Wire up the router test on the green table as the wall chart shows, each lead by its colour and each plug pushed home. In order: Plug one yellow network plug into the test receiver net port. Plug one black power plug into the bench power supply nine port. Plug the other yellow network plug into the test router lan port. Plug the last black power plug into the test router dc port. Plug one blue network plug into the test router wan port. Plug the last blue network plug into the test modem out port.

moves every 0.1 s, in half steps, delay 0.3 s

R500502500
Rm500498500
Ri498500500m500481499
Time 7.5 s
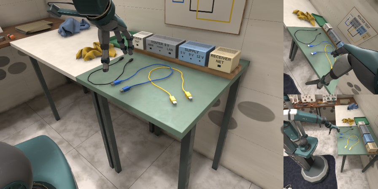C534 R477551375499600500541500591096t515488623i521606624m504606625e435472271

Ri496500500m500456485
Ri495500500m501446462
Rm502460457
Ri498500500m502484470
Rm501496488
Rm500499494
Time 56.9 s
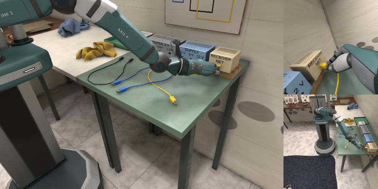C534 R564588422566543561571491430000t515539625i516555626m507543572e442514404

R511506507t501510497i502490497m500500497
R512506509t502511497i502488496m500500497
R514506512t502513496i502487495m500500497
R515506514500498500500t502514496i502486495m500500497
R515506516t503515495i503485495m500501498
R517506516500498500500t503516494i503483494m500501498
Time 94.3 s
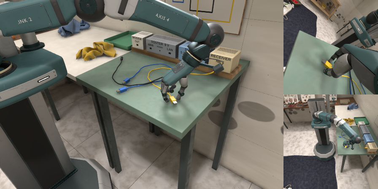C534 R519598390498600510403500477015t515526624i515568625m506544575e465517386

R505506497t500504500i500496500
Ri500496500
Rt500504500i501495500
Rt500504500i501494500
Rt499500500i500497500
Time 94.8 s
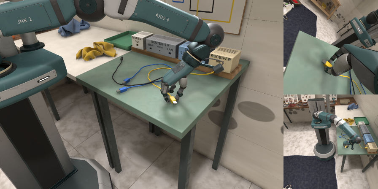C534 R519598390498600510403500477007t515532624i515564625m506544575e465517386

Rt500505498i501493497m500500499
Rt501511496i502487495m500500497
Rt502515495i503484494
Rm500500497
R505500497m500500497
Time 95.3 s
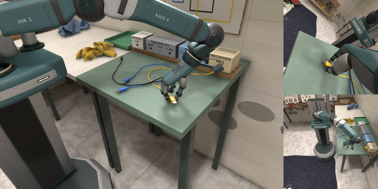C534 R519598390498600510403500477004t515534624i515561625m506544574e465517386

R505482497504496499500i502486495m500500497
R506462499510490494500m500500497
R506462501522474487500
R508472502531458481500m500500497
R510484502534448477500
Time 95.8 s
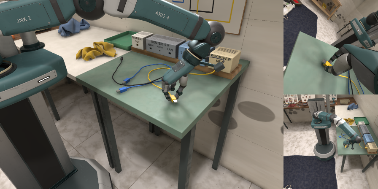C534 R519597390498599511403501476003t516534624i516560625m507544570e464516386

R510490502534444477500m500500497
R509494504530444477500
R511494507527444476500m500500497
R511494507525442475500
R511496507523440475500
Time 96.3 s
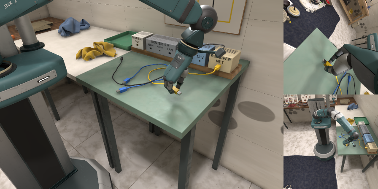C534 R521589392505592539423529443003t516534624i516560625m507544565e459498384

R510496509518440476500
R512498509514438475500
R512498509512438474500
R512500509510438474500
R512500511506438475500
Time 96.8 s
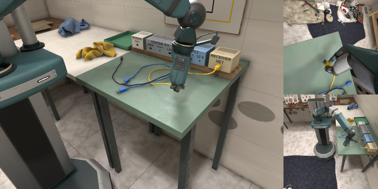C534 R523587394498582557471554421003t516534624i516560625m507544563e453487382

R512500511504436474500
R512502511500436475500
R512504509498438475500
R510506509496438474500
R510506509492438473500
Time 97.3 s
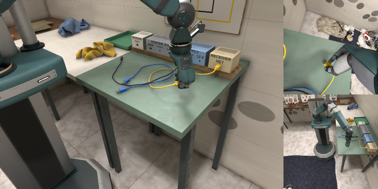C534 R525586397483581556531558425003t516534624i516560625m507544563e449481382

R510506509490438473500
R510508511488438474500
R508510510486438474500
R508510508484440473500
R507510506482442473500
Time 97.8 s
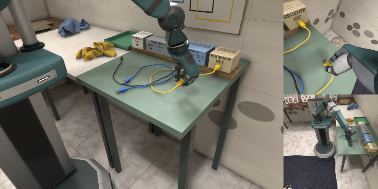C534 R527587400476588540575543449003t516534624i516560625m507544563e446478383

R506510508478442472500
R506512508476442472500
R505518505476446473500
R505526503477452476500
R504534501480462481500
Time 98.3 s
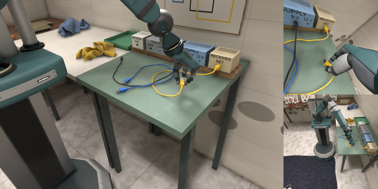C534 R529590403486599509599514498003t516534624i516560625m507544563e445476386

R502534499488478489500
R503528495
R502520490
R502514490
R502508490502500499500
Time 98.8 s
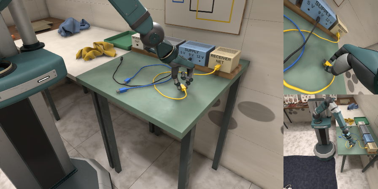C534 R530596405503599489596500529003t516534624i516560625m507544563e446478388

hold
hold
R503506488512514503500i502488496m500501500
R503506486521530505500t501512496i502489497
R504506484532544506500t501511496i502490497
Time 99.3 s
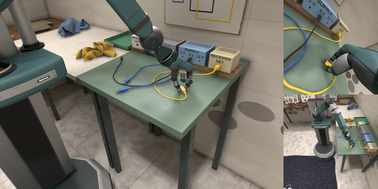C534 R530598405504599490596499529003t516534624i516560625m507544563e447479388

R502506482538552503500t501510497i501490497
R500508482543556500500t501509497i501491497
R500508482547556495500
R498510483547554491500
R496512483549552485500t502508498
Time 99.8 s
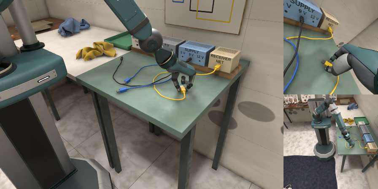C534 R530598405502599513600499495003t515535624i515561625m507545563e447479387

R494514484550548479500
R494516484551542475500i501491497
R494518484553538470500
R494518484552532465500t500508498
R495518486545524468500
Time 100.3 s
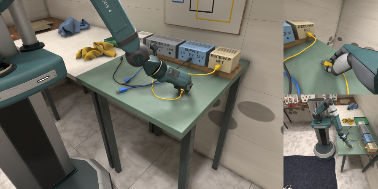C534 R530598404529584547587498450003t516535624i516561625m507545563e448480385

R497516489536516472500
R498512489526510479500
R500510490515504487500
R502508490507502496500
hold
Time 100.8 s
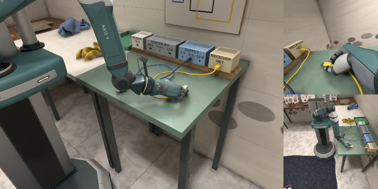C534 R529599404560549563573499431004t517534624i516561625m507545563e455491386

R502506490502500500500
hold
hold
hold
hold
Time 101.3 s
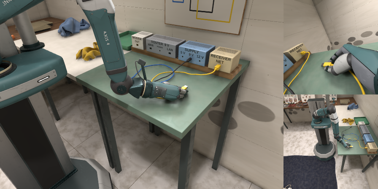C534 R529599404563544564572499430004t517534624i516560625m507545563e457494386

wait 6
Rt499509497i501493498
hold
hold
R506492491
R509476490t500513496i502489497
R513456487500500500500t500511496i502489497
R520446484498500501500t500509497i501491497
R538442480492500506500
R553444476487498513500
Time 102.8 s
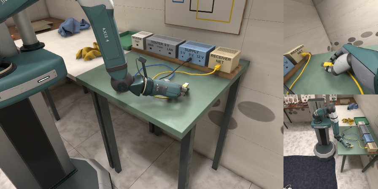C534 R530596403563544564571499430003t515535624i516561625m507545563e456492386

R558456475484496515500t501510497i502490497
R554470474484496515500t501511497i502489497
R541484477487496511500t501513496i502487496
R525492481492498506500
R512496484497498503500
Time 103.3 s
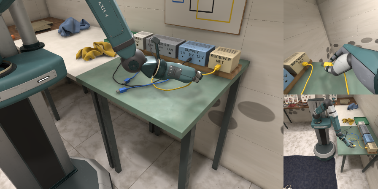C534 R541582400558555560572499431003t515535624i516561625m507545563e448480383

hold
R502504490500500500500
R502504490
hold
hold
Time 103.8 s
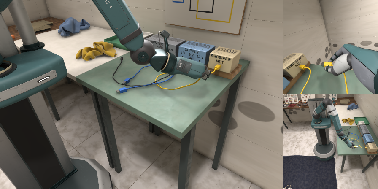C534 R545580398555561557573498432003t515535624i515561625m507545563e447479382

hold
hold
hold
R499504487
hold
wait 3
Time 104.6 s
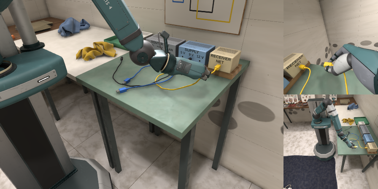C534 R545580398555561557573498432003t515535624i515561625m507545563e447479382

hold
B499500500
B493500500
B482500501
B470500501
Rt502513496 B459500501
B450500500
B442500501
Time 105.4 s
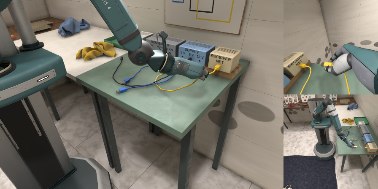C534 R543581400555561557573498432003t515535624i515561625m507545563e445479384

B436500501
B432500502
B433500502
B433500502
B434500503
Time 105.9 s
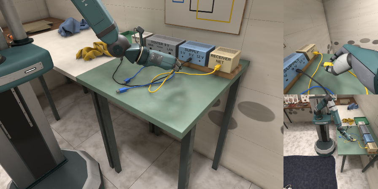C534 R523581419555561558574498432003t516535624i515561625m507545563e425479403

B440500502
B447500502
B455500502
B465500502
B477500501
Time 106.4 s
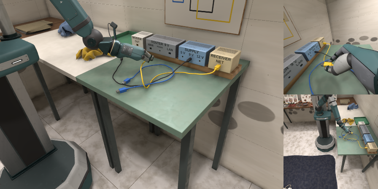C534 R497581442554561558574498433003t516535624i515561625m507545563e399478426

B489500500
hold
hold
hold
hold
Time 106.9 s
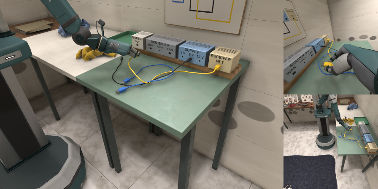C534 R484581454554561558574498433003t516535624i515561625m507545563e386478437

R523496499500500502500
R548494497499500504500
R573492497497500505500
R585492496497500505500
R583498497497500505500
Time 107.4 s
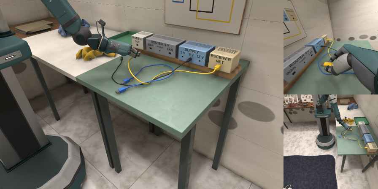C534 R486581453554561558574499433003t516535624i515561625m507545563e387478437

R573506503
R561514513498498501500
R547522518
R538526520500498500500
R534528521500498500500
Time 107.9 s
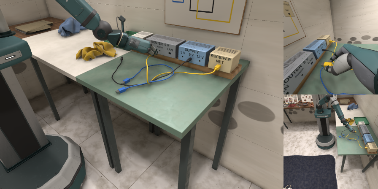C534 R506580454551565557575501433003t516535624i515561625m507545563e393487437

R529524517
R521520513500498498500
R512514509
R507508506
hold
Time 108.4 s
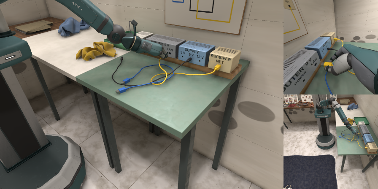C534 R517587459548565558576501435003t516535624i515561625m507545563e399499439

hold
hold
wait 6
R500498502
R499496506
hold
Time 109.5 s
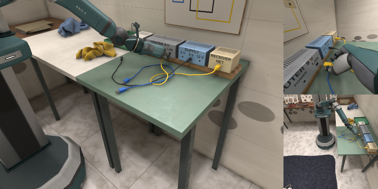C534 R519589460549565559577500436003t516535624i515561625m507545563e401503440

hold
hold
hold
hold
hold
hold
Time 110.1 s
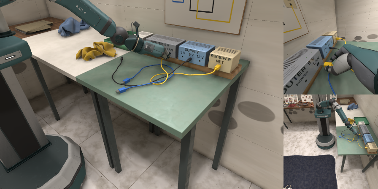C534 R519588461548565559577501436003t516535624i515561625m507545563e401502440

hold
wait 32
Rt503513495
hold
hold
R501500504498498500500
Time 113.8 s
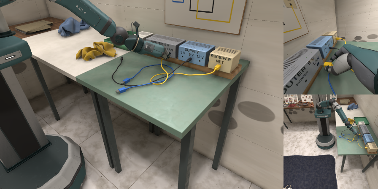C534 R519588461548565559577501436003t516535624i515561625m507545563e401502440

R506500510
R509500513500498500500
R509500513502500499500
R505500512506502493500t500513496
R502502509511504488500
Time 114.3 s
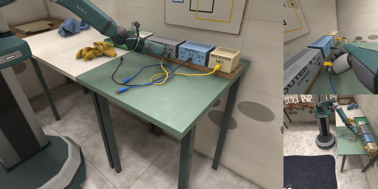C534 R519588462548565559578500437003t517536623i515561625m507545563e401503440

R499502506516508483500
R497502505521508482500
R497502505518506486500
R499502504511504490500
hold
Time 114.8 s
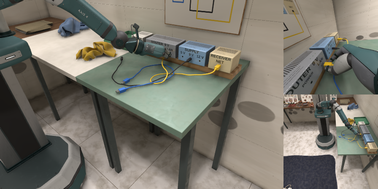C534 R521588465554557562576499435003t516536624i515561625m507545563e402505441

R501498502503500497500
hold
hold
hold
R498498501497498503500
